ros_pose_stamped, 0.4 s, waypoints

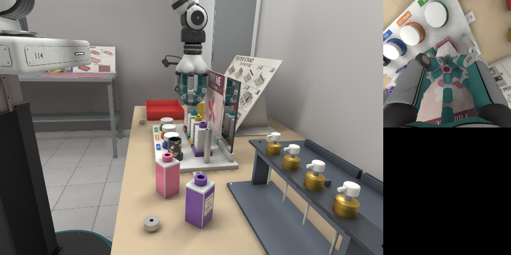R 519 174 126, 0 0 -100, 95 31 0, 16, tips 0 -17 147, 15 -5 144, 9 12 146, -8 13 146, -16 -5 146. Base. Camera 568 -597 299, -5 94 -33, 100 7 3
pose: {position: {x: 0.5195, y: 0.1740, z: 0.1263}, orientation: {x: 0.588, y: 0.809, z: 0.000, w: 0.002}}
gripper: {position: 0.0156}
thumb: {thumb_x: 0.0000, thumb_y: -0.0165, thumb_z: 0.1467}
index: {index_x: 0.0146, index_y: -0.0051, index_z: 0.1438}
middle: {middle_x: 0.0089, middle_y: 0.0123, middle_z: 0.1459}
ring: {ring_x: -0.0079, ring_y: 0.0135, ring_z: 0.1465}
little: {little_x: -0.0158, little_y: -0.0049, little_z: 0.1459}
base: {forward: 0.0000, left: 0.0000, turn_left: 0.000}

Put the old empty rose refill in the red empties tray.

pose: {position: {x: 0.5094, y: 0.1871, z: 0.1993}, orientation: {x: 0.588, y: 0.809, z: 0.000, w: 0.002}}
gripper: {position: 0.0008}
thumb: {thumb_x: 0.0000, thumb_y: -0.0048, thumb_z: 0.1402}
index: {index_x: 0.0075, index_y: -0.0013, index_z: 0.1398}
middle: {middle_x: 0.0004, middle_y: 0.0010, middle_z: 0.1378}
ring: {ring_x: -0.0016, ring_y: -0.0004, ring_z: 0.1384}
little: {little_x: -0.0029, little_y: -0.0017, little_z: 0.1389}
base: {forward: -0.0001, left: 0.0000, turn_left: 0.000}
